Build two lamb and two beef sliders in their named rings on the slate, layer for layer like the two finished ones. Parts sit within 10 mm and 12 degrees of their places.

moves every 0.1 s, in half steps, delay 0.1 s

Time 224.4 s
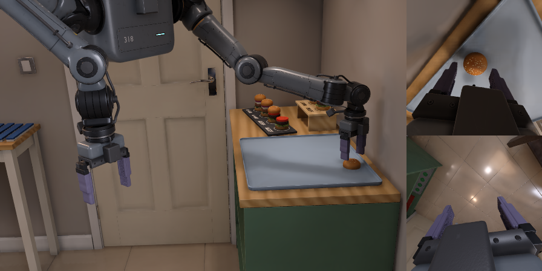C518 R441602467500600500436500423094e391477468 L621638582500600500416500445069e540560610

L499542497
L500520500
L500508500500500500497
hold
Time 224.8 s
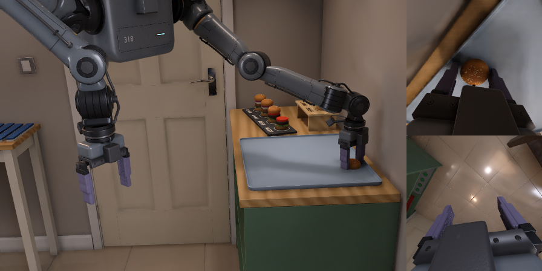C518 R441602467500600500436500423094e391477468 L620644581500600500416500446062e542558609

L500500500500500500497
hold
L500500500500500500497
hold
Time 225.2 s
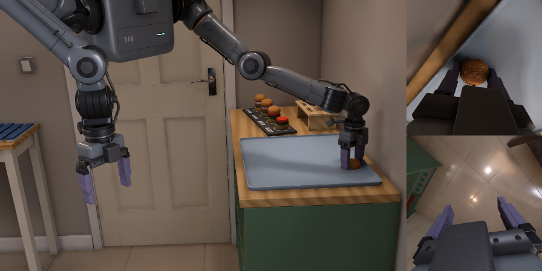C518 R441602468500600500436500423094e391477468 L620645581500600500416500446057e542558609

hold
L500500500500500500497
hold
L500498500
L500486500
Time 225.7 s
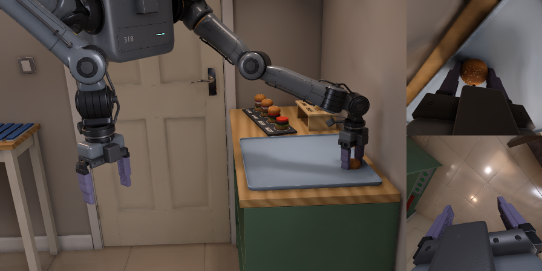C518 R441602467500600500436500423094e391477468 L620645581500600500416500446055e542558609

L500472500500500500497
L502462501500500500496
L502462501500500500508
L499476502500500500508
